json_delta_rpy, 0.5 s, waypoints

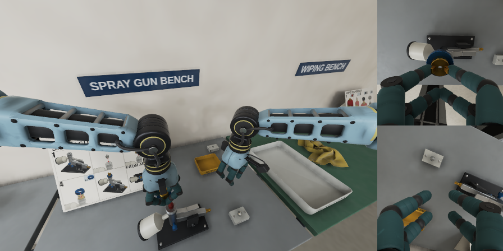R 420 -175 238, 0 0 -100, -60 80 0, 24, tips 19 -20 131, 19 20 131, -19 20 131, -19 -20 131. L 351 48 258, 0 0 -100, 25 -97 0, 18, tips 19 17 130, 19 -18 131, -19 -5 125, -19 5 125. Base. Camera 142 -9 634, 84 -5 -54, -7 -100 0

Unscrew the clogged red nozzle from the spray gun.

{"right": {"position": {"x": -20.6, "y": 114.0, "z": 4.7}, "rotation": {"roll": 0.1, "pitch": 0.1, "yaw": -3.9}, "thumb": {"thumb_x": 0.0, "thumb_y": 0.2, "thumb_z": -0.1}, "index": {"index_x": 0.0, "index_y": -0.2, "index_z": -0.5}, "middle": {"middle_x": 0.0, "middle_y": -0.2, "middle_z": -0.5}, "ring": {"ring_x": 0.0, "ring_y": 0.2, "ring_z": -0.5}}, "left": {"position": {"x": 41.0, "y": 118.9, "z": 3.4}, "rotation": {"roll": 0.0, "pitch": 0.1, "yaw": 0.0}, "grip": 0.03, "thumb": {"thumb_x": 0.0, "thumb_y": -31.9, "thumb_z": -18.0}, "index": {"index_x": 0.0, "index_y": 46.0, "index_z": -35.0}, "middle": {"middle_x": 0.0, "middle_y": 29.6, "middle_z": -23.2}, "ring": {"ring_x": 0.0, "ring_y": -30.0, "ring_z": -24.1}}, "base": {"forward": -0.1, "left": 0.0, "turn_left": 0.0}}
